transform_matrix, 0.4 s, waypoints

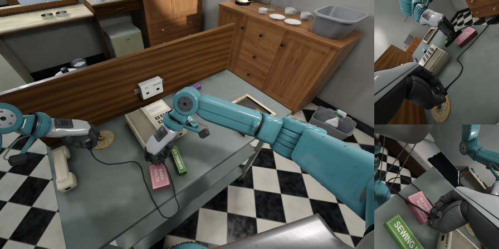R 412 -7 60, 4 3 -100, -31 95 1, 10, tips 15 35 124, 23 61 125, 6 60 125. L 507 216 91, 14 4 -99, -27 96 0, 10, tips 15 -34 124, 24 -59 126, 6 -59 126. Base. Camera 128 -20 554, 62 -16 -77, -26 -97 0
right matrix: -0.949 -0.312 0.040 0.412 -0.311 0.950 0.025 -0.007 -0.046 0.012 -0.999 0.060; gripper: 0.010; thumb: 0.015 0.035 0.124; index: 0.023 0.061 0.125; middle: 0.006 0.060 0.125
left matrix: -0.953 -0.269 0.137 0.507 -0.266 0.963 0.037 0.216 -0.142 -0.001 -0.990 0.091; gripper: 0.010; thumb: 0.015 -0.034 0.124; index: 0.024 -0.059 0.126; middle: 0.006 -0.059 0.126
base: 0.000 0.000 0.000

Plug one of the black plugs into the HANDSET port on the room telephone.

right matrix: -0.944 -0.328 -0.035 0.443 -0.328 0.945 -0.006 -0.001 0.035 0.006 -0.999 0.041; gripper: 0.000; thumb: 0.016 0.054 0.117; index: 0.022 0.050 0.121; middle: 0.006 0.051 0.120
left matrix: -0.976 -0.173 0.131 0.545 -0.171 0.985 0.025 0.159 -0.134 0.002 -0.991 0.089; gripper: 0.000; thumb: 0.017 -0.056 0.116; index: 0.022 -0.047 0.121; middle: 0.006 -0.049 0.121
